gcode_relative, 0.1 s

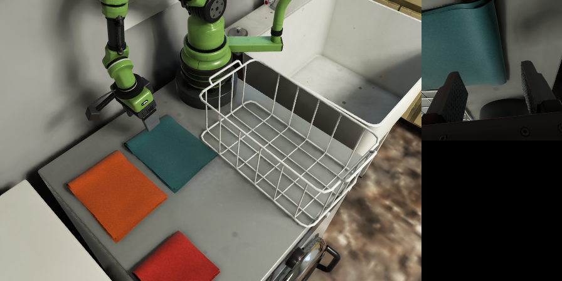R 172 -162 71, -6 14 -99, -71 -70 -6, 66. Camera 787 1 752, -62 1 -79, 2 100 0

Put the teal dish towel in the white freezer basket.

G91 G1 X0.1 Y1.0 Z-11.7
